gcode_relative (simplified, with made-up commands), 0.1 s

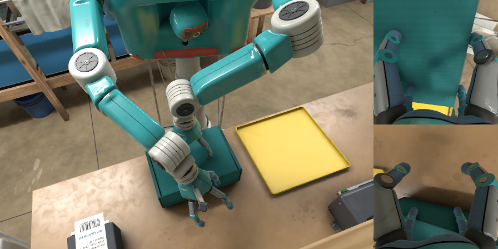R 600 48 81, 22 40 -89, -36 -82 -45, 105, tips 0 -59 123, 58 0 123, 0 60 123, -60 0 123. L 438 -4 98, 1 1 -100, -46 -89 -1, 126, tips 0 68 123, 72 0 123, 0 -71 123, -70 0 123. Base. Camera 838 28 753, -59 -4 -80, 2 100 -7

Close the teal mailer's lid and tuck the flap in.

T1 G91 G1 X0.0 Y0.0 Z0.0 A0.0 B0.0 C0.0 S104.2
T2 G91 G1 X0.4 Y0.0 Z-2.6 A0.0 B0.0 C0.0 S108.7
